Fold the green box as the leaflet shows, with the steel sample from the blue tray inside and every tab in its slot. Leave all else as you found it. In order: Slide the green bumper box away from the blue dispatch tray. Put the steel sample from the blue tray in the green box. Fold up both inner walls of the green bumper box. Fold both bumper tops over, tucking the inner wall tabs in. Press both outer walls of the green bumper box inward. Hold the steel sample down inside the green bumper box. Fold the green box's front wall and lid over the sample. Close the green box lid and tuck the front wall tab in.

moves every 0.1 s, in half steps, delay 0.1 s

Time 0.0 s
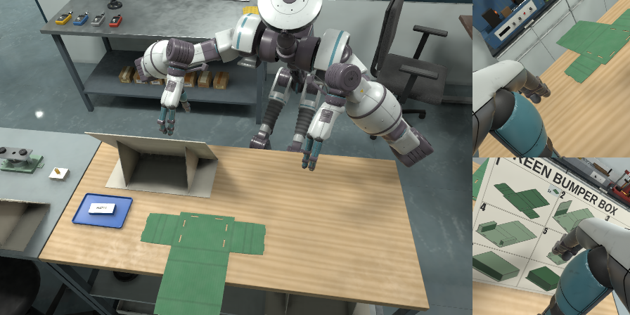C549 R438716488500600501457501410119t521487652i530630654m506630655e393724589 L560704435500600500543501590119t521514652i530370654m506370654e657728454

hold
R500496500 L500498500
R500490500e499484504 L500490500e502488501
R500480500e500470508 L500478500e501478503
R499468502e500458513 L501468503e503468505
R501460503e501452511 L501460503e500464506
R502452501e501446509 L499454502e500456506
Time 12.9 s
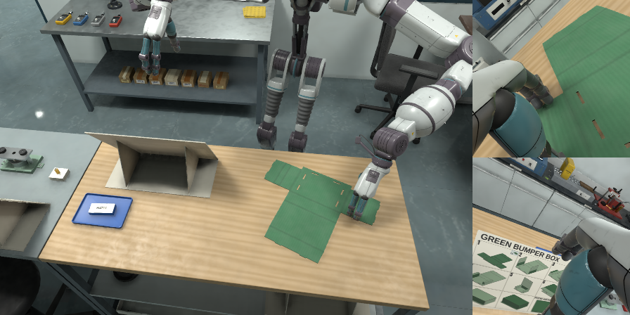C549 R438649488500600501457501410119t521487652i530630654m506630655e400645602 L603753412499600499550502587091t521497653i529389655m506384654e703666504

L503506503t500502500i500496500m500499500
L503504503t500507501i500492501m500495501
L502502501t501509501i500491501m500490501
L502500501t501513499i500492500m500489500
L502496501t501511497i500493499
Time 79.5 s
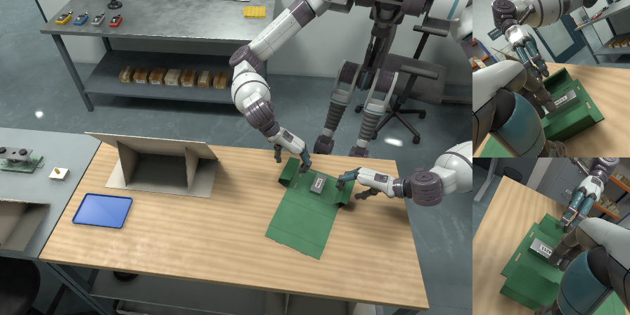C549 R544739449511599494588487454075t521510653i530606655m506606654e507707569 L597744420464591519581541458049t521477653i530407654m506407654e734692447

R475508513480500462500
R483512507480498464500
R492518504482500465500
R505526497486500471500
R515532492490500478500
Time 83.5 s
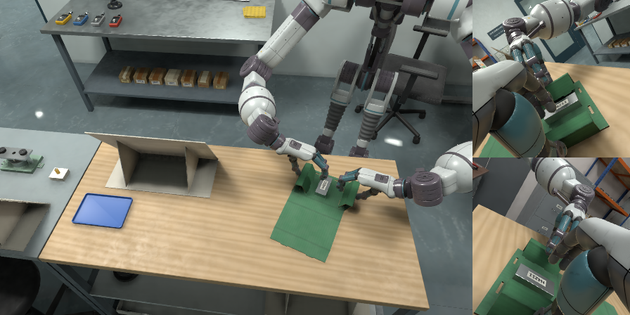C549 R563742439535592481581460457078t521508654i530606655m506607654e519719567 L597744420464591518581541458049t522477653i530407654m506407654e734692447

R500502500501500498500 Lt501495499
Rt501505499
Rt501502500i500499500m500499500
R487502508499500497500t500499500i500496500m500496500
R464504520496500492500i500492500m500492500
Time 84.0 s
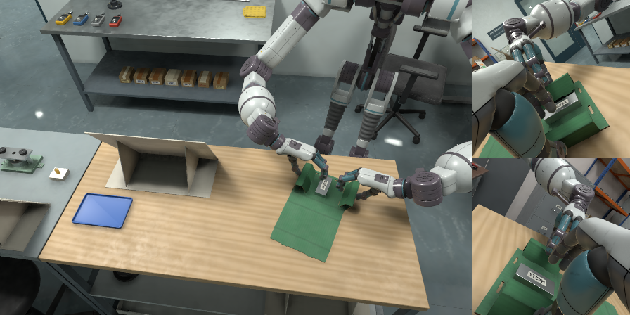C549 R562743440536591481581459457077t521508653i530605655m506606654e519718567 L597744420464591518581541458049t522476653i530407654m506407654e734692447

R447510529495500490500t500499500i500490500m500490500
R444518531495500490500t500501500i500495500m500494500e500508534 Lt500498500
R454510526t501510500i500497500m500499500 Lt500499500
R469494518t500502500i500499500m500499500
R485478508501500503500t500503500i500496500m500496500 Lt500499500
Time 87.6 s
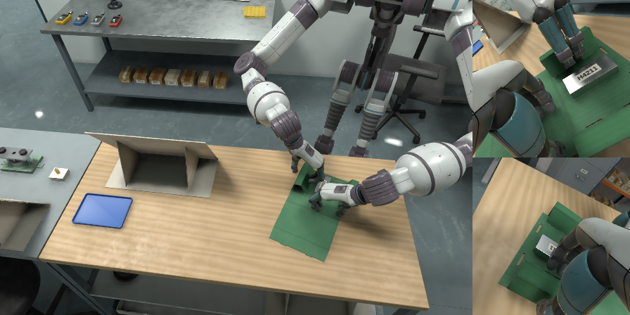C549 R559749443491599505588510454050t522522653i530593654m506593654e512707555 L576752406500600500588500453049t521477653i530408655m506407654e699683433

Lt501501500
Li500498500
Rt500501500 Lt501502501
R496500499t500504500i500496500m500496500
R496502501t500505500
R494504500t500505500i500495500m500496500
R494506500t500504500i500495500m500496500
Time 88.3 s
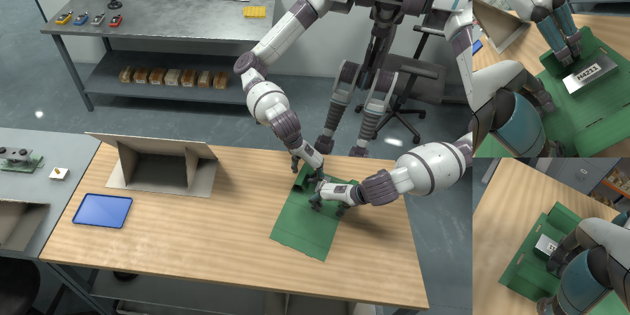C549 R558749443491599505588510454043t522526653i530590654m506589654e512707555 L576752406500600500588500453049t521476653i530407654m506407654e699683433

R493508502t500504500m500496500
R493508502t499500500i500499500m500501500 Lt501503500
R494506500t500504499i500498499m500500499
hold
Rt500505499i500496499m500497500
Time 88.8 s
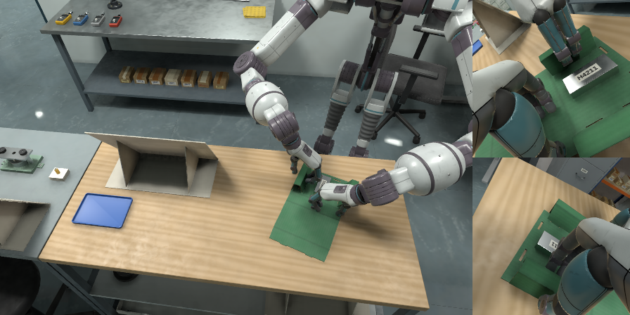C549 R557750444491599505588510454036t522530653i530587654m506588654e512707556 L576752406500600500588500453049t521477653i530407654m506407654e699683433

Rt500504500i500496500
Rt500503500
Rt500503500i500497500m500498500 Li499498501
Rt500505499i500495499m500497500 Lt502503501
R499504497t500506499i500495499
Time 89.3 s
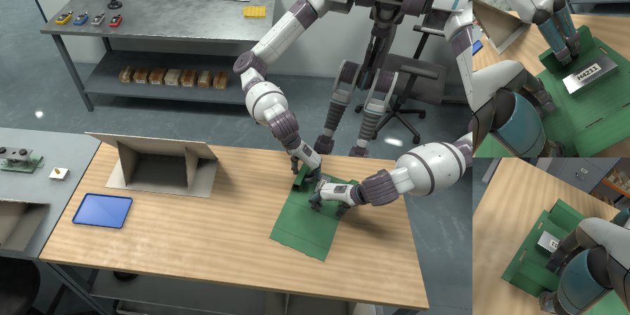C549 R557750444491599505588510454029t522534653i530584654m506585654e512707556 L576752406500600500588500453049t521477653i530408655m506407654e699683433

hold
R499504497t500503500i500498500 Li500497500
Rt500501500i500499500 Lt502504500
R501504498t500499500
Rt500499500i500500501
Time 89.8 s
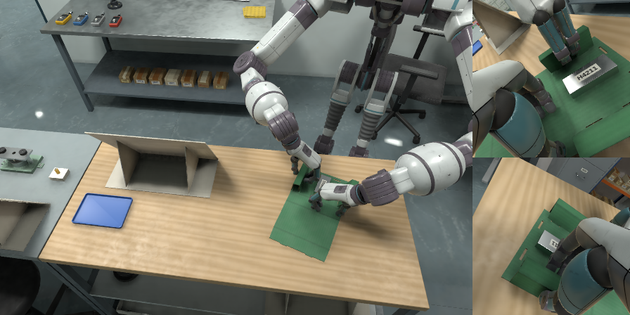C549 R557751444491599505588511454027t522535653i530582654m506583654e512707556 L576752406500600500588500453049t521477653i530408654m506407654e699683433

Ri500500501 Li500497501
R498504499t500501500i500500499
R496506499i500500499 Li500496501
R496506499
R496506499
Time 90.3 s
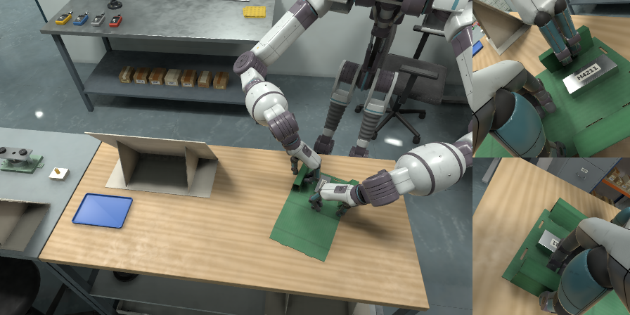C549 R557751444491599505588510454028t521534653i530582654m506583654e512707556 L576752406499600500588501453050t522477653i530407655m506407654e699683433

hold
Rt500501500i500499500 Li500496500
Lt501503501
hold
Rt500499500i500501500m500501500
Rt500507499i500496500m500498500
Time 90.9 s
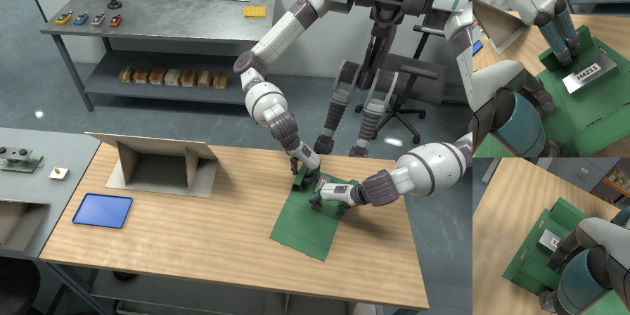C549 R557751444491599505588510454027t522535653i530583654m506583654e512707557 L577752406500600500588500453050t522477653i530407654m506407654e699683433

R496504499t501514497i500492498m500496499 Lt501504501
Rt502519495i500488497m500493498
Rt501515495i500491497m500495498
Rt501511497i500494499m500496499
R503502497t500506499i500498500m500499501
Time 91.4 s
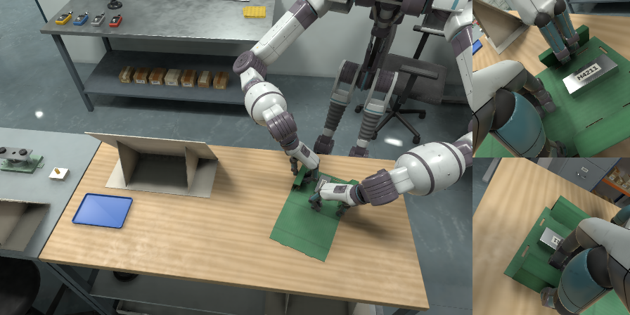C549 R555752445490599505588511453014t522542651i530576653m506578652e511707557 L576752406500600500588500453050t522478654i530407654m506407654e699683433

Rt500503500i500500501m500501501
Rt500501500i500502501m500502501 Lt500503500
Rt500499500i500503500
Rt500499500i500502500m500502500
Rt500498500i500501500m500501500 Li500498501
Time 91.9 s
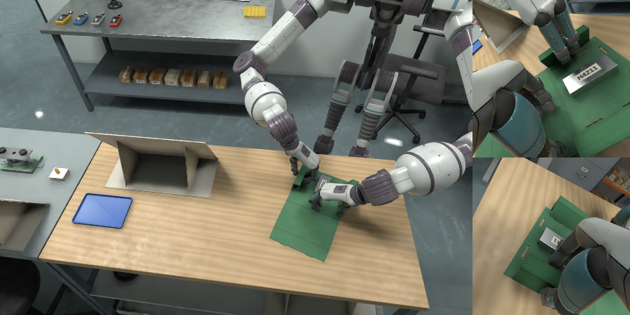C549 R556752444490599505588511454019t522540652i530579654m506579654e511707557 L576752406500600500588500453050t522477654i530406654m506407654e699683433

Ri500501500
hold
Rt500501500
R501504496t500503500i500498500m500499500
R504508495t500505499i500496499
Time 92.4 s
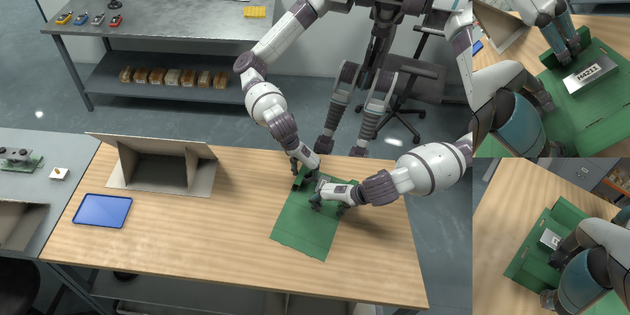C549 R556752444491599505588511454023t521538653i530581654m506581654e512708557 L576752406500600500588500453050t522477653i530407655m506407654e699683433

Rt501506499m500498500 Lt500503500i500498500
R503506497t500505499i500498500m500499500
Rt500503499i500500501
Rt500502500i500501501m500501500
Rt500501500 Lt500502500
hold
R501508498t500501500m500499500
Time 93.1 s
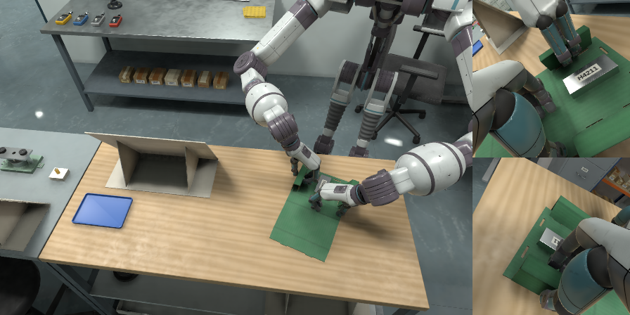C549 R557752444490599505588511454023t521537653i530579655m506580654e512708557 L576752406500600500588500453051t521478653i530407655m506407654e699683433

R501510498t500501500m500499500
Rt500500499m500501500
Ri500501500
Lt500501501
Li501498501
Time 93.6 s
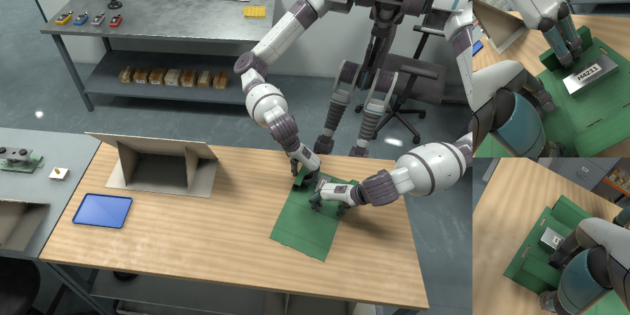C549 R557754444491599505588511454026t521535652i530581655m506581654e512708557 L576752406500600500588500453051t521478653i530407655m506407654e699683433

hold
Rt501497500i500504500m500504500
R501502496t501494501i500506500m500506500
Rt501493501 Lt499501500i500498500
R501502496t500496501
hold
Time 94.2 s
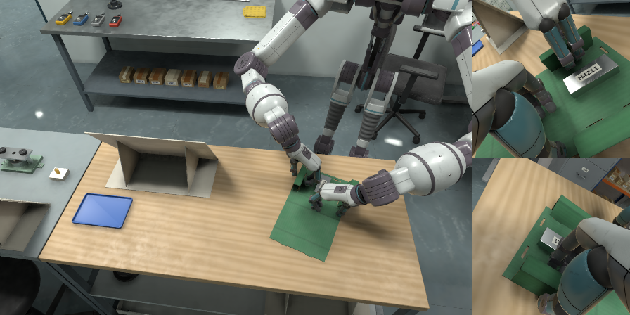C549 R557753444491599505588511454038t522528653i530587655m506587654e512708556 L577752406500600500589500453050t522477653i530407655m506407654e699683433

Li500499500
hold
R501496498
R501478498 Lt499501500
R501456498
R498446499
R494450500
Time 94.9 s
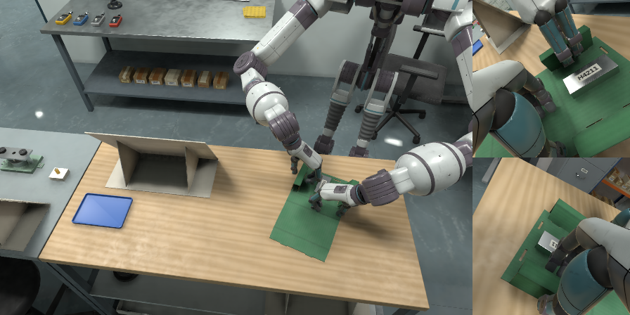C549 R558748444491599504588510454039t522528654i530587655m506587654e511706555 L576752406500600500588500453050t522477653i530407655m506407654e699683433

R488470505
R484490505
R486508506
R489512503 Li500499500
R493514502 Li499500500
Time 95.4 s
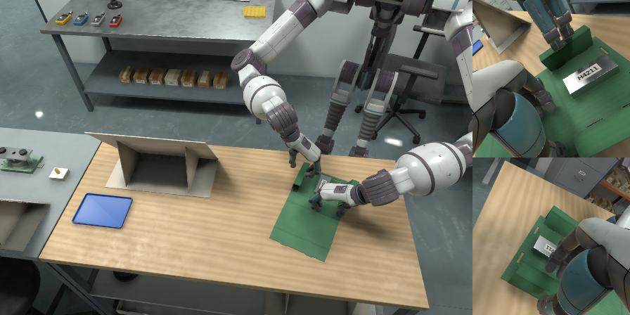C549 R555743445491599505588510454039t522528654i530587655m506587654e509704557 L576752406500600500589500453051t521478653i530407655m506407654e699683433

R494512500
hold
Li500500501
Rm500500501
Lt499500500
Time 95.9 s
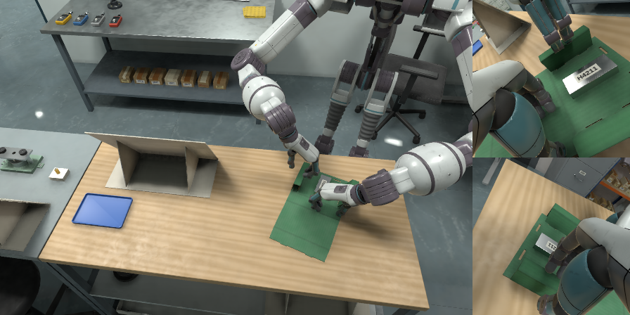C549 R554744445491599504588510454039t522528654i530587655m506587654e509705557 L576752406500600500588500453050t521478653i529407655m506407654e699683433

Li501500500
R501504496501500498500 L502500501503500505500
R506498494499500496500m500501501 L501468504507500513500
R511504493497500491500 L515436500512500523500
R513516493492500487500 L537414490516500530500t501500500
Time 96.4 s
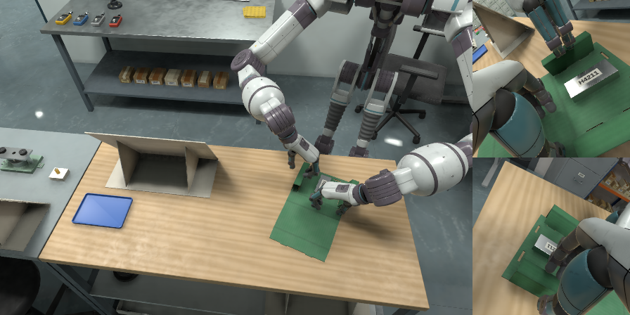C549 R555743445493600504588508454038t522528654i530587655m506586654e509705557 L576749407494600503588506453050t520477653i530407655m506407654e701684434

R509540499491500482500 L571436499519500533500e598510522
R504554501491500482500 L597468520521500534500e618524537
R496550499492500485500 L605502539518500531500e625532550
R495538496493500487500 L596526553516500524500e612534556
R498522493496500492500 L562542555510500516500
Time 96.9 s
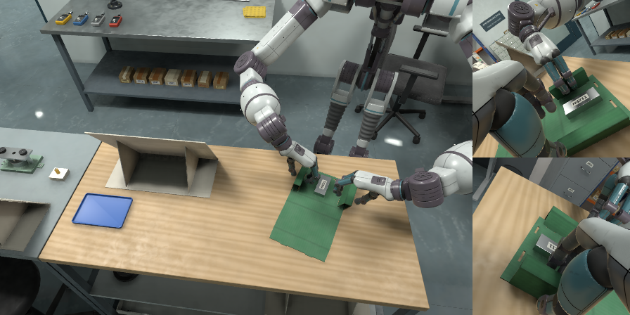C549 R556753443508600496588491454039t522528654i530587655m506588655e513712563 L597738413467593516582537456050t521478653i530407655m506407654e731688443

R504512495 L519550548
L487540536
R501504498500500500500 L476518522
R501502498 L479500514
R504502499 L482494511
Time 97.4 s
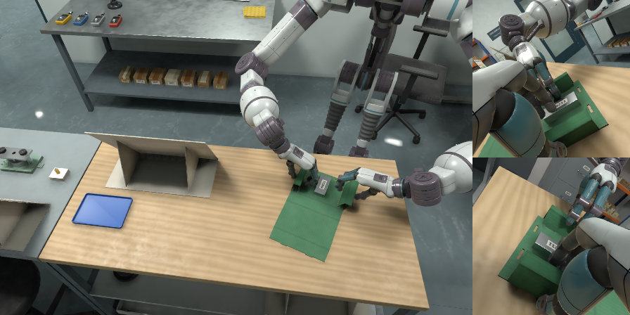C549 R557754442509599495588490454039t522528654i530587655m506588655e514712563 L596744421464591518581540457052t521479653i530407655m506407654e733693447

R506502500 L486492510t500498500
R506502500t500502499 L484492510t501495500
Rt500504499 L484494510t501493500
Rt500506499 L487496508t501490500
Rt501509499 L491498508t501488499
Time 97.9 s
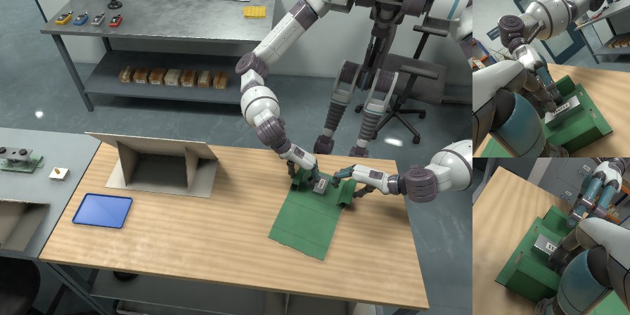C549 R557754442509600495588490454045t521522654i530587655m506588655e514712563 L593743422464592518581540457058t521485654i530407655m506407654e732693446

Rt501510499 Lt501486499
Rt501511499 L494500505t501484499
Rt501513499 Lt501483498
Rt501514498 Lt501482498
Rt501515498 Lt501481498
Rt501515498 L489498507t502481498
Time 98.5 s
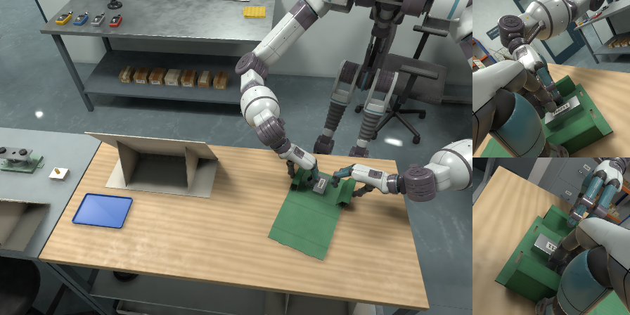C549 R557754442509600495588490454044t521523654i530587655m506588655e514712563 L593742422464592518581540457055t521483654i530407655m506407654e732693446

Rt501516497 L485496508
Rt501517497 L482494511t502481497
Rt502518497 L482496511e491498495
Rt502518497 Lt501482497
Rt502519497 L489498507
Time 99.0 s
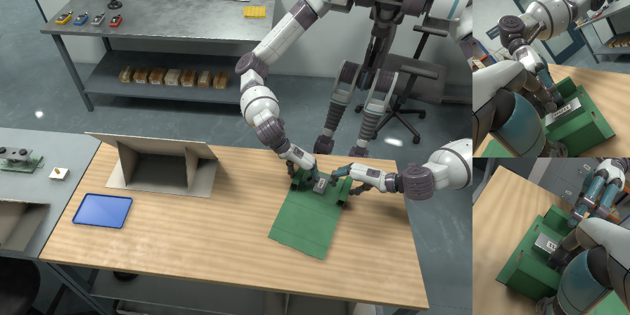C549 R557754443508600495588490453042t521525654i530587655m506588655e514712563 L591742423465592518581540457051t522478653i530407655m506407654e730692445

Lt501483498
Rt502520496
Rt502520496
Rt502521496 Lt501483497
hold
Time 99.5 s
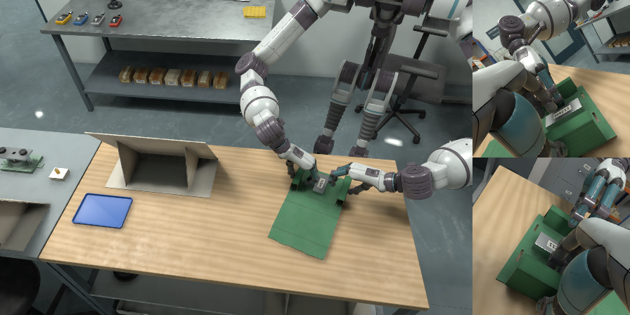C549 R556755443508600496588491453041t521526653i530587655m506588655e514712563 L591741423465592518581540457050t522477653i530407655m506407654e730692445

R508500496t502521496 L496504505
R505500497t502522496 L499510504
R502500501t502522495 L506512500
R499500504 L509508497
R496498505 L517502493t500486498
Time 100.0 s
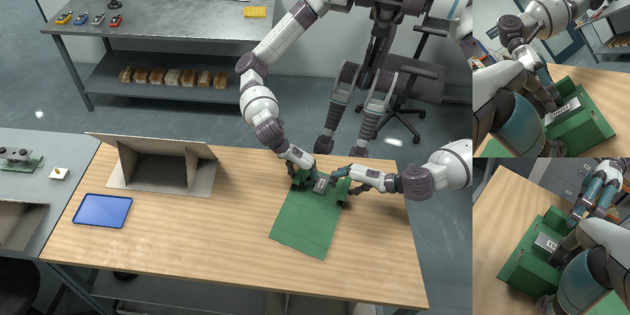C549 R556755443508600496588490453037t522530653i530587655m506588655e513712563 L592743423465592518581540457048t522475653i530407655m506407654e731693446

R492494506 L523496488
R492492504t500510497 L520494490t500491499
Rt500504499 L512496495t500495499
Rt499499501 Lt500501500
Rt499495501m500499499 Lt500507501
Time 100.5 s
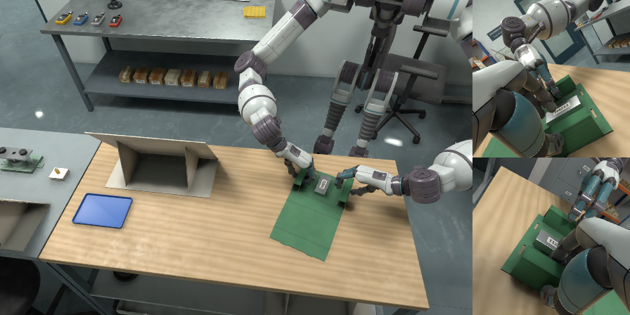C549 R554754444509599495588490454024t523543650i530588655m506588655e513712564 L596743421464591518581541457036t522463651i530407655m506407654e734692447

Rt499493502 Lt500512502
Rt499491502i499500500 Lt500511502
Rt499490502 Lt500508501
R499500502t500492501
R501500504
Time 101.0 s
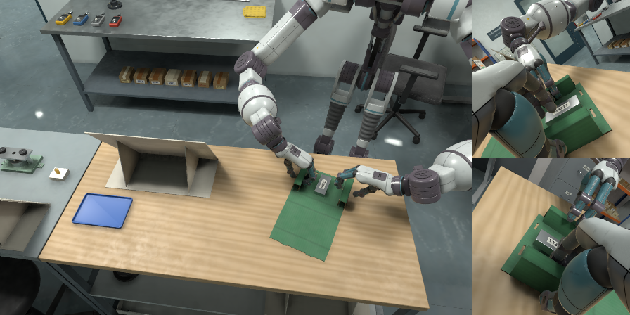C549 R554754444509599495588490454035t521532653i529588655m506588654e513712564 L596743421464591519581541457049t521476653i530407655m506407654e734692447

hold
hold
Ri501499499
hold
R500498500 L500496494500496500500t500497500i500503500m500501501
R504490499i500499500 L497480470501484498500t500494500i500506500m500505501
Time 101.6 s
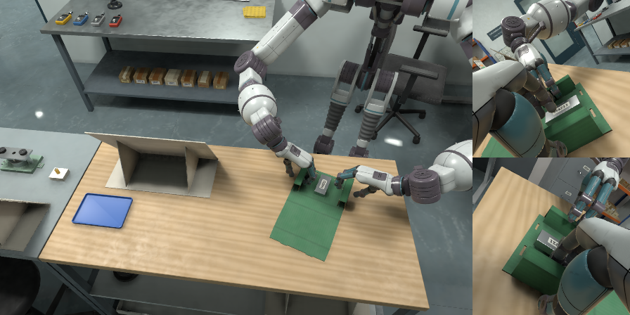C549 R554754444509599495588490454038t521529653i530588654m506588654e512712565 L596743421464591519581541457050t521477653i530407655m506407654e734692447

R507482498m499499500 L493466448499470496500t500494500e516470488
R507470498500502500500 L486462439498462493500t500495500i500506500m500506500e514462483
R504466499498504499500 L480472443499460491500t500496500i500504500m500505500e507464483
R504458499498506499500i500501500m501500500 L469482451501460490500t500496499i500503499m500502499e493468481
R504456499497508501500 L463490457504460489500t501488497i499508498m500504498
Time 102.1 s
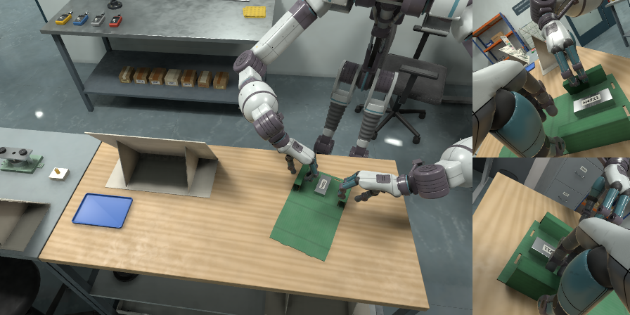C549 R556747444509599494587489452038t521529653i530587654m505587654e511710565 L592736407466594508592535484034t522469653i530416655m506415655e735685443

R511458499496510501500 L454496465504462487500t499500500i500501500m500501500
R519468500493514502500 L452502466503462484500t500496500i500503500m500503500
R527478500493516502500 L449502467503462484500t499505502i500496501m500499501
R530486499493516502500 L449502467505462485500m500500501
R530492499492514500500 L449504469505464485500m500499500
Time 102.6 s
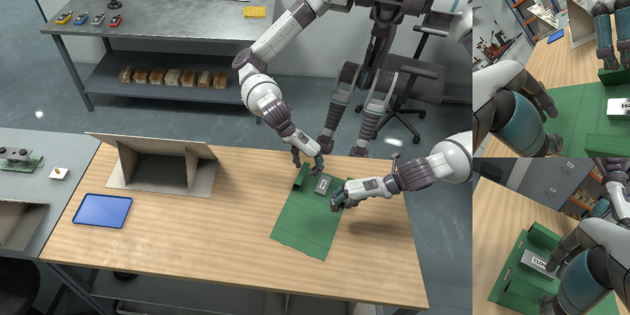C549 R560739444506599489581489442038t521529653i530588654m506587654e510710567 L581736398477597504596522517030t521467653i530417654m506416655e725679436

R530496499492514500500 L449506467503464482500t500501500i500499500
R530498499491516501500 L449506467503462482500
R530500499491516501500 L448504467503462482500
R527504500490516499500 L449504467503462484500e423496486
R525504500490514499500 L449506467503462482500
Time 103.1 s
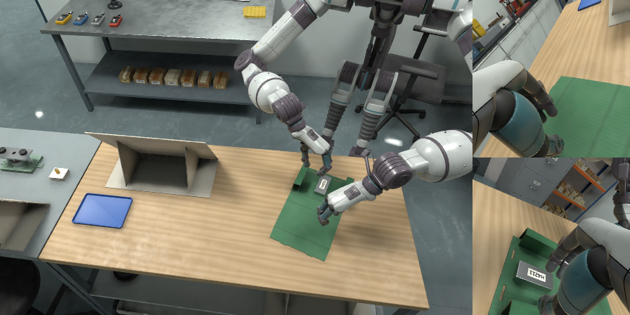C549 R568739443504598481573485433038t521529653i530588654m506587654e513715572 L570738390490599505588507547031t521467653i530416654m506416654e708678432

R523504499490514499500 L449504467503462482500
R524506497490514499500 L447508469505464483500
R522510496490514499500 L448508465503464482500
R520510496490514499500 L448508465503464482500
R520510496490514499500e538538520 L446510466505462483500
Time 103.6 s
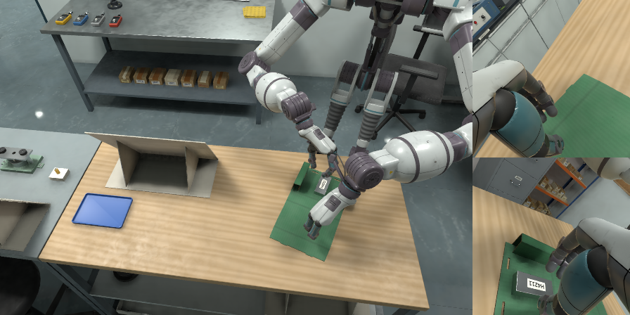C549 R573740442502596473564478426038t521529653i530588654m506587654e518721576 L558739381502600509569492572031t521467653i530416654m506416654e685677431

R518510497490514499500e548544519 L440514462507464483500
R520510498490514499500e553546519 L433526460509466484500
R516508497490514499500e551540518 L431534460511470485500
R511506497e536528511 L448528473507480490500
R504504499497504501500
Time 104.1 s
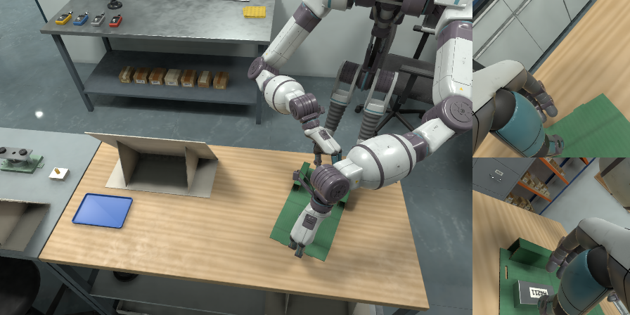C549 R577743441500594466555472421038t521529653i530588654m506587654e530730581 L543745373510597521546477585031t521467653i530416654m506416654e653674436

L497500497
hold
hold
hold
hold
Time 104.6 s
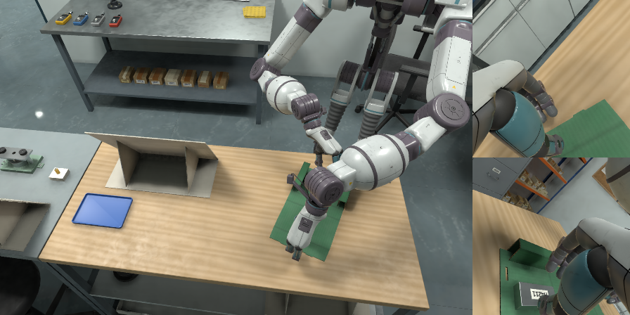C549 R578743441499594466555472421038t521529653i530588654m506587654e530731581 L543745372510597520546478586031t521467653i530416654m506416654e652673437

R496500499 L497500501
L497500501
hold
hold
hold
R502508501498502499500t500502500i500499500m500498500e515512507 L498506499
